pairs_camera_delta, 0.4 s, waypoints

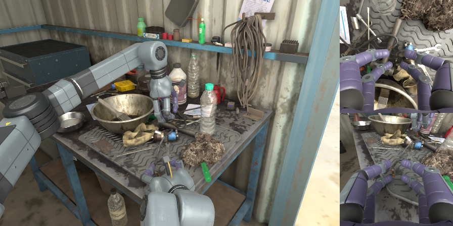R -30 186 728, -28 -8 96, 93 -28 25, 22, tips 22 -20 176, 22 21 176, -22 21 176, -22 -21 176. L -3 15 940, 21 85 49, -21 52 -83, 31, tips 22 25 156, 22 -25 156, -22 -19 176, -22 19 176. Camera 539, -4 -88 -47

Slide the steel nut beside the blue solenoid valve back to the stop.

R: position x=-14 y=-8 z=-2 rotation rx=-3.0 ry=+11.2 rz=-12.0 thumb thumb_x=+0 thumb_y=-1 thumb_z=+0 index index_x=+0 index_y=+0 index_z=+0 middle middle_x=+0 middle_y=+0 middle_z=+0 | L: position x=+0 y=+0 z=+0 grip=-1 thumb thumb_x=+0 thumb_y=+0 thumb_z=+0 index index_x=+0 index_y=+0 index_z=+0 middle middle_x=+0 middle_y=+0 middle_z=+0 ring ring_x=+0 ring_y=+0 ring_z=+0
